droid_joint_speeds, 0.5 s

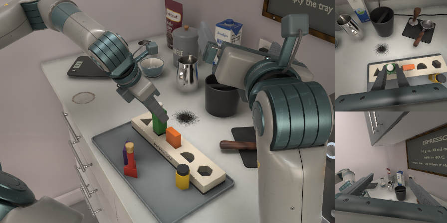R joints 40 52 25 125 -86 77 22, 527 -365 387, 76 65 -7, 61 -74 -29, 128. L joints 102 4 -92 108 -109 85 91, 569 -132 94, 47 -13 -87, -26 -96 0, 29. Torso joints 641. Camera 17 -610 619, 63 52 -58, 62 -78 -1

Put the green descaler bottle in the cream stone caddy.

[0.00, 0.00, 0.00, 0.00, 0.00, 0.00, 0.00, 0.00, -0.07, 0.00, -0.05, 0.02, -0.08, -0.02, 0.03, 0.86, 0.000]
